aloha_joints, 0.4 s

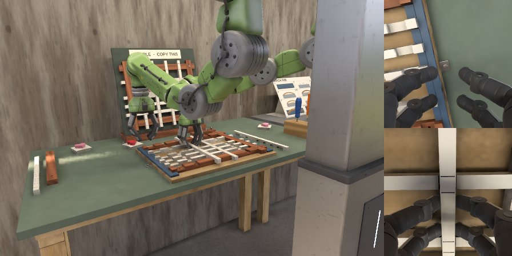R joints -33 17 42 27 147 105 -90, 513 86 879, 0 0 -100, 1 -100 0, 10, tips 18 -12 146, 18 14 146, -18 13 146, -18 -13 145. L joints 15 -5 41 80 113 156 -5, 470 306 965, -1 0 -100, 21 98 0, 22, tips 18 19 146, 18 -19 146, -18 -20 146, -18 19 146. Torso joints 815. Base. Camera -398 591 1210, 85 -48 -24, -50 -87 -3
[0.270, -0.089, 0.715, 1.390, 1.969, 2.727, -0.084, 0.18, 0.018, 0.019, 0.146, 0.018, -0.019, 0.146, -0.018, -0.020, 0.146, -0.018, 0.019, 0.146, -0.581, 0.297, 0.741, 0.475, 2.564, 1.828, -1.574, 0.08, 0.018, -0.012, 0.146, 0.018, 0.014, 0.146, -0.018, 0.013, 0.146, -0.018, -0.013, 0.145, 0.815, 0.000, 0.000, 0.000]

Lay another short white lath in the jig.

[0.271, -0.087, 0.714, 1.389, 1.970, 2.726, -0.083, 0.18, 0.018, 0.019, 0.146, 0.018, -0.019, 0.146, -0.018, -0.019, 0.146, -0.018, 0.019, 0.146, -0.582, 0.316, 0.704, 0.469, 2.580, 1.794, -1.557, 0.00, 0.018, 0.001, 0.140, 0.018, -0.008, 0.136, -0.018, -0.007, 0.136, -0.018, 0.007, 0.136, 0.815, 0.000, 0.000, 0.000]
